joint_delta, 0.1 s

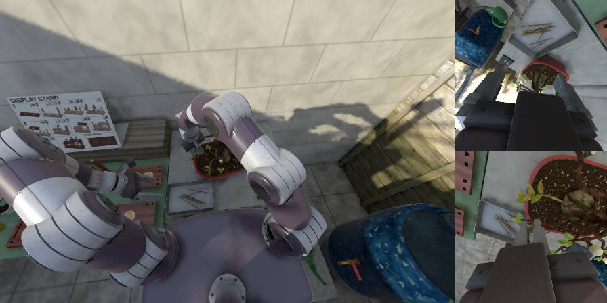R joints -34 40 16 80 -1 40 1, 465 80 237, 7 4 -100, 55 -83 1, 13. L joints 42 15 47 101 -137 -51 -141, 311 255 226, 8 -64 -77, 89 39 -23, 94. Torso joints 805. Base. Camera 12 -8 889, 55 -8 -83, -15 -99 0

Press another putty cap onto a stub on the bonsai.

R500505504500500489500488 L500500500500500500500501 B500500500
